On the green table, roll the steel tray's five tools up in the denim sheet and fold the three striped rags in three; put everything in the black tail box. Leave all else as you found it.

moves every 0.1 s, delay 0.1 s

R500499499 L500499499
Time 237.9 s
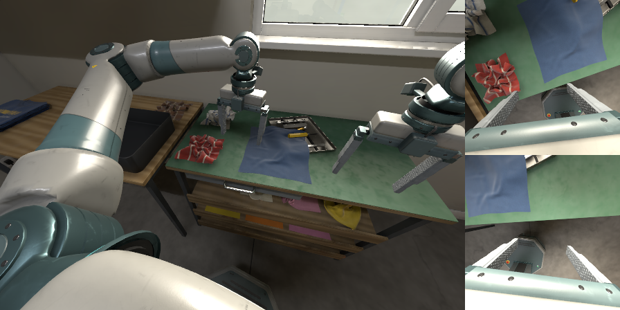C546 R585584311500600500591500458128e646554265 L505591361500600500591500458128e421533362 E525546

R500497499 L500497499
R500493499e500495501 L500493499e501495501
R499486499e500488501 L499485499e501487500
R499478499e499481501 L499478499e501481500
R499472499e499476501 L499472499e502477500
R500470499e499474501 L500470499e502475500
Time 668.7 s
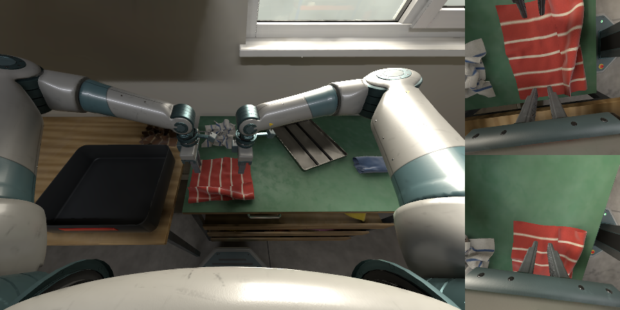C552 R506641339496600501501501400026e591552338 L461642341500600500501500400026e384541327 E500552

R490513466e488513503 L504513474497500500500
R494512474e491511502 L503512481
R497508483e495507501 L501508487
Re498503501 L501504493499500500500
hold
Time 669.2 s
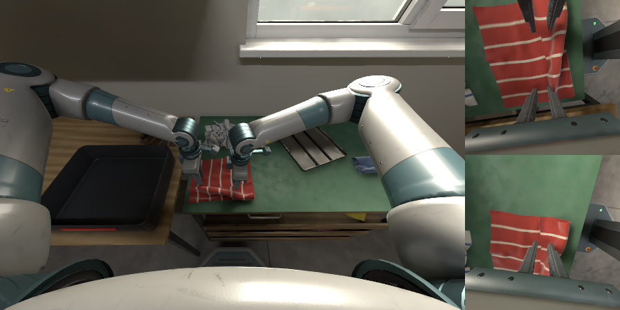C552 R502646326495600500501500400026e586557340 L463647331500600497501497400026e386545329 E500552

hold
hold
hold
R501503496 L500502496
R501507493 L500505493499500500500
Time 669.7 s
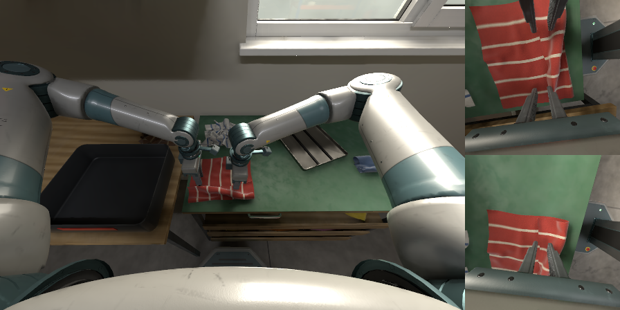C552 R502645325495600500501500400026e585555340 L463646330500600497501497400026e386545328 E500552

R501510489 L501509489498500500500
R501511487 L501510486497500500500
R501509485 L501508483496500500500
R501506484 L501506481496500500500
R500504484 L500503479496500500500
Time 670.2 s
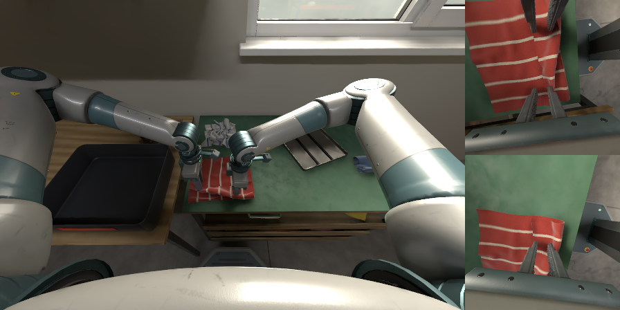C552 R502649320495600500501500400026e585559340 L464649325500600492501492400026e386548329 E500552

R500502484 L500502478496500500500e502501502
R500501486 L500501479496500500500e503501501
R500500488 L501500481497500500500e502501501
R501501490 L501500484497500500500e500504500
R501500492 L501500488
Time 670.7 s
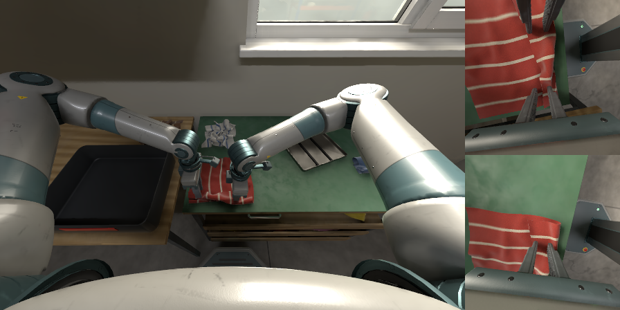C552 R502652316495600500501500400026e583562340 L464651318500599488501488401026e386550329 E500552

hold
L500499496
hold
L500499498
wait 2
R501486502 L500486501501500500500
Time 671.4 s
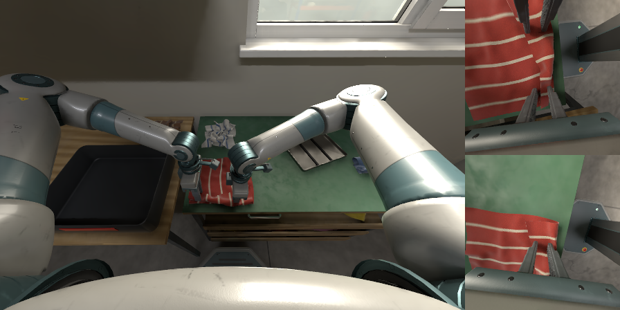C552 R502652314495600500501500400026e583562340 L464652315500599486501486401026e386551329 E500552

R503474506 L498474505502500500500
R507467515 L495467513503500500500
R513470524499500499500e519469497 L492470522503500500500
R520477539498500498500e524473494 L489477536503500500500
R524482552498500497500 L488483548503500500500
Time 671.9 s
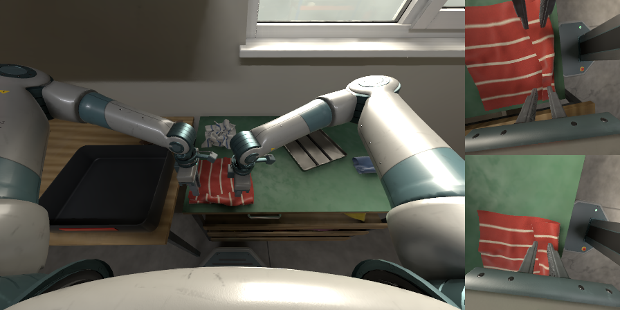C552 R504643318495600500501500400026e586555340 L462643319500599489501489401026e383545327 E500552

R526488561498500496500 L487489556
R525493564498500496500 L488494559502500501500e499493499
R521501563 L489502558e505499503
R516509560 L492509555e508505506
R511517553 L494517549e511512508
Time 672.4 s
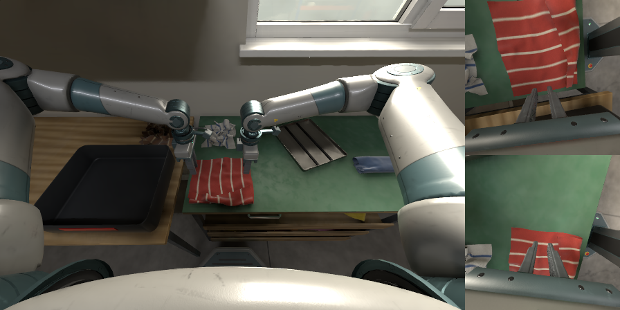C552 R514639345500600496501496400026e595549337 L457639343500600492501492400026e382541326 E500552

R508522546 L495521542
R505522535 L497522532
R503518526 L498518524
R501512515 L499511514
L500505507
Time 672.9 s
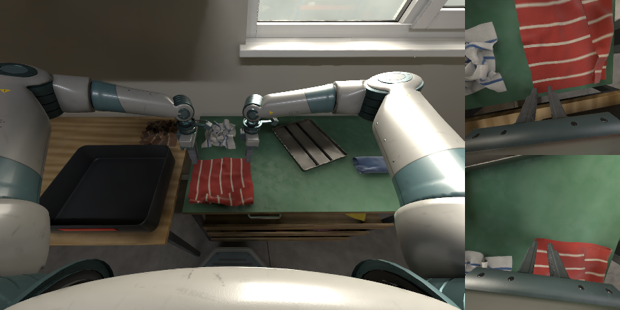C552 R516647361500600496501496400026e593554337 L455647358500600491501491400026e386546328 E500552

hold
hold
hold
R501503500 L500503499501500500500
R502507501 L499507500
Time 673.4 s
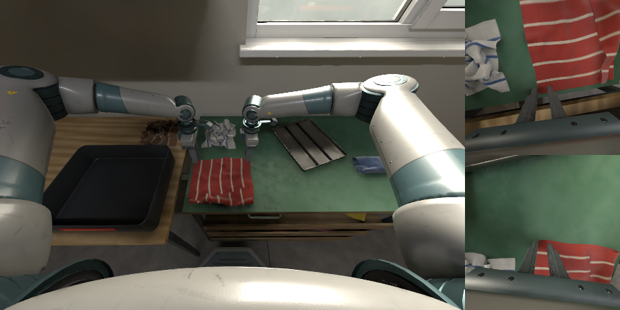C552 R516649362500600497501497400026e593555338 L455649360500600492501492400026e386547328 E500552

R502510501 L498510500501500499500
R502510501 L498510501
R501507501 L499507500
R501503500
hold
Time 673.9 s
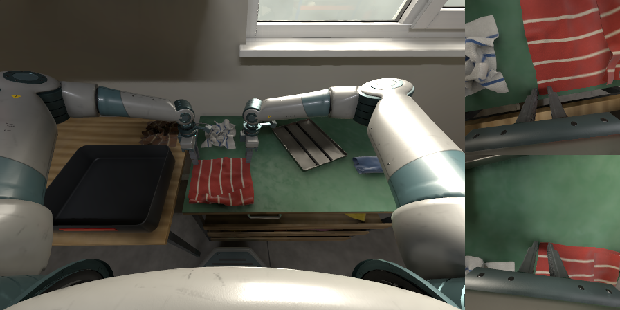C552 R517652363500600497501497400026e592557337 L454652360500600493501493400026e385549328 E500552

L500499499
L500499499
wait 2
R500500499
R500501499 L500500499
R500502499 L500501499
R500502499 L500502499
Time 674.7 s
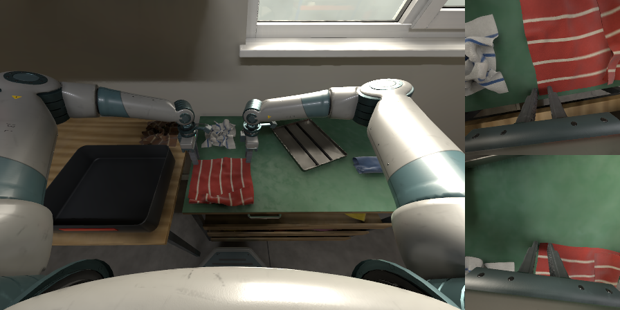C552 R517653363500600497501497400026e592557337 L454652360501600493501493400026e385549328 E500552

R500503499 L500503499
R501503499
R501503499 L501502499
R501503498 L501502499
hold
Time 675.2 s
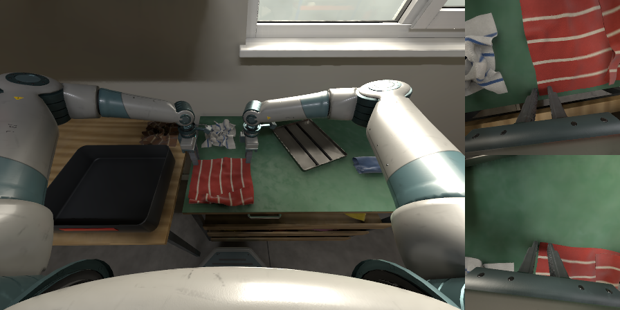C552 R517654363500600497501497400026e592558338 L454653360500600493501493400026e385550328 E500552

hold
L501502499501500500500
L501502499502500500500
R501503499499500500500 L501502500503500500500
hold
R501503498499500500497 L501501499501500500497
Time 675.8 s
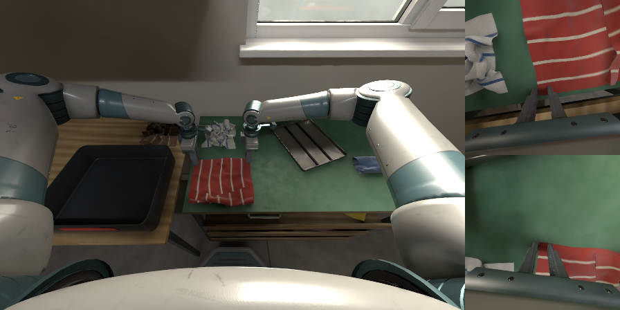C552 R517654364500600497501497400026e592558338 L454654360500600496501496400026e385550328 E500552

R501503497 L501501498
R501503497500500500497 L501501498499500500497
R501502496499500500500 L501502498
R501502497499500500497 L501502498499500499496
R501502496 L501501497
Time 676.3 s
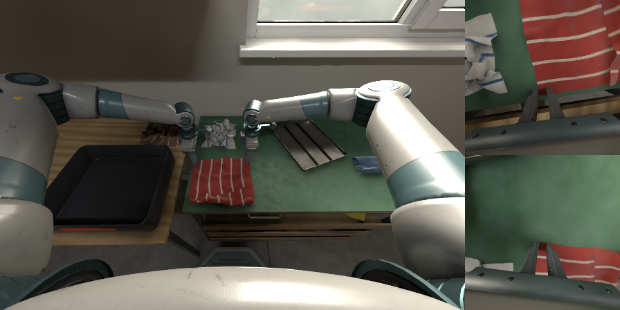C552 R517654363500600495501495400018e592558338 L454653360500600495501495400018e385550328 E500552

R501503496499500500497 L500501496499500500497
L500501495499500500500
R501502495499500500496 L500502495499500500496
L500501494
R501502494498499500493 L500502494499500500494
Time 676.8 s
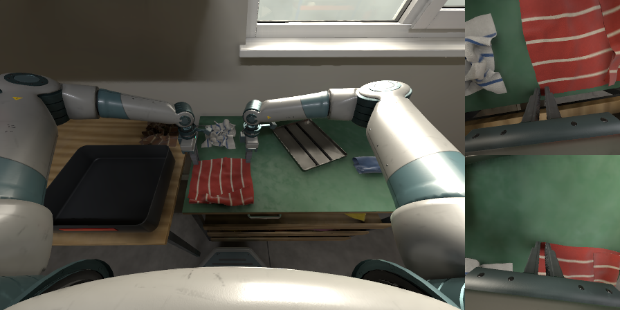C552 R517653362499600495501495400013e592558337 L454653359500600495501495400013e385550328 E500552

R501502495499499500493 L500501495499500500494
hold
R501504496499500500500 L500502497
hold
R502503497
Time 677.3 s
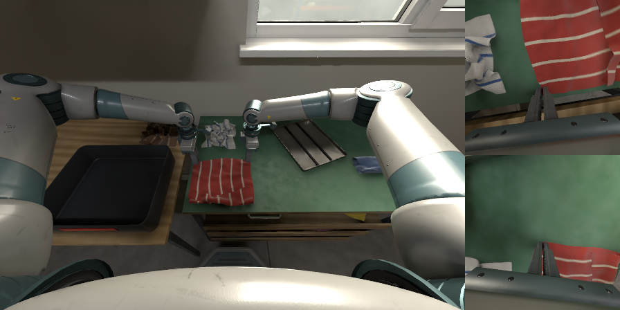C552 R516653362499600494502494400004e593558337 L454653359501600494501494400006e385550328 E500552

hold
L500503497
hold
L500502497
R501503498
hold
hold
hold
hold
hold
hold
hold
L500503497
hold
L500502497
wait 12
R502502498
hold
hold
R501503498
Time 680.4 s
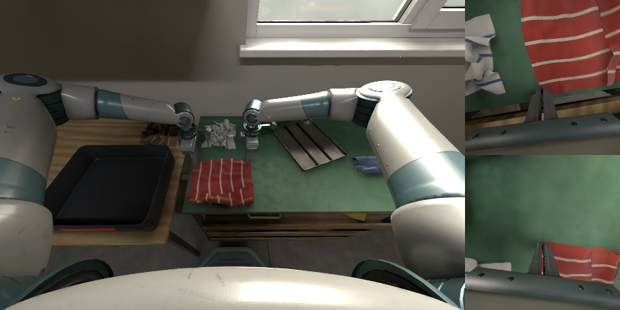C552 R516653362499600493502493400004e593558337 L454653359501600494501494400006e385550328 E500552

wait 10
R502502498
hold
hold
R501503498
hold
hold
R502493497502500499500 L500492498502500501500
R502481497506500499500 L500481498504500501500
R502465497510500499500 L501464499509500501495
R501452497513500499495 L502451499512500501500
R502444497515500499500 L502443499515500501500e490465491
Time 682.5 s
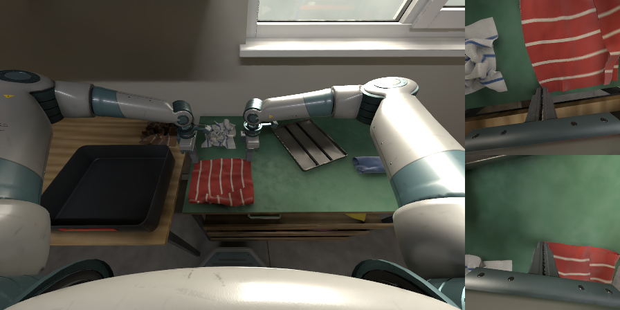C552 R517647361500600501502500400002e595552336 L454647358500600500502500400000e382544326 E500552

R503447497515500500500 L502447500515500501500e491466491
R502464498 L502464500
R501482499505500500500
R501494500 L501494500
hold
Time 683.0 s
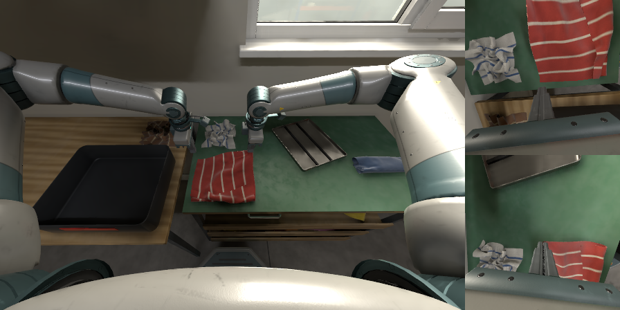C552 R517631361500599516502516401002e598543336 L455631359499599515501515401000e379536324 E500552

hold
hold
hold
hold
R502507500498500500500 L503508500497501500512
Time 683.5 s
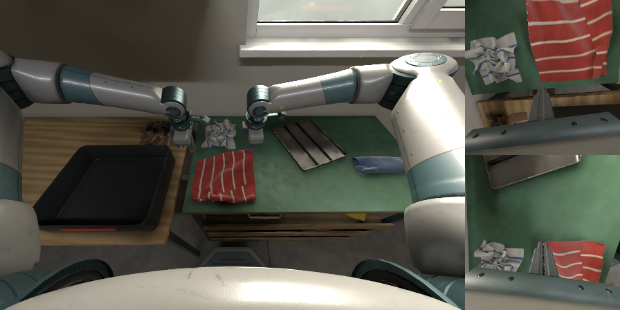C552 R517631360500599516502516401002e598543335 L455631359499599515501515401000e380536324 E500552

R503515502496500500500 L506518501493501500533
R506527504494500500500 L509530502488502501500
R507534505492500501500 L510539503486503501506
R508536504492500501500 L509541502489503501500
R507532504493500501500 L507538501493502500500
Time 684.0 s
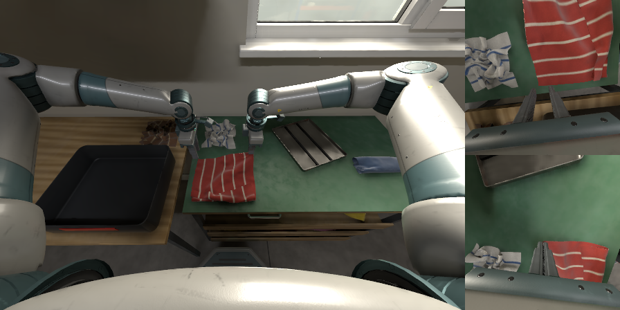C552 R519638362501600509502509400002e598548336 L457639359499600504499504400034e384541327 E500552

R505526503494500500500 L505530499e511520507
R504519501496500500500 L503523499e508515505
R502511501 L502514499e506508503
R501506500499500500500
hold
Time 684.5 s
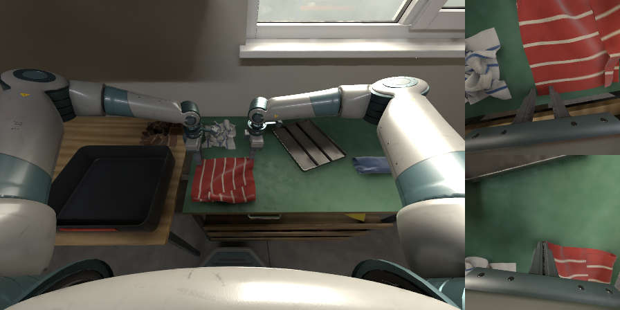C552 R521649363500600501502501400002e597555336 L459652360499600498498498400034e389549330 E500552

hold
hold
hold
L500500501
L500502502
L500503502
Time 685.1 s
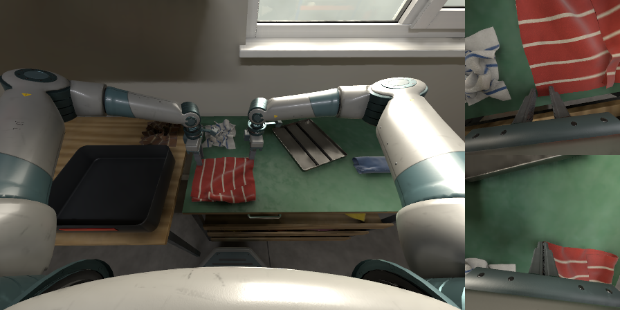C552 R521649363500600500501500400002e597556336 L459652360499600498498498400034e389549330 E500552

L500503501
L500503500
L500503499
L500504499
hold
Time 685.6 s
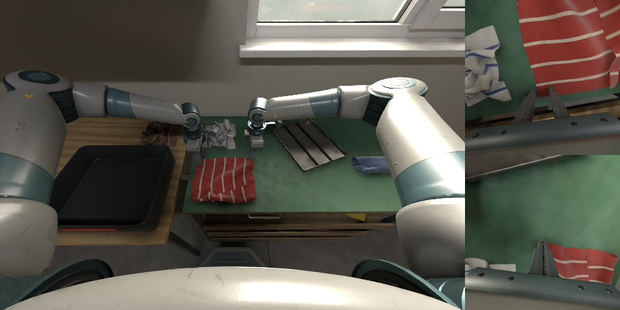C552 R521649363500600500501500400002e597556336 L459654361499600498498498400034e390550331 E500552

L500503499
L500502499
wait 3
L500502499501500500500
L500502499501500500496
hold
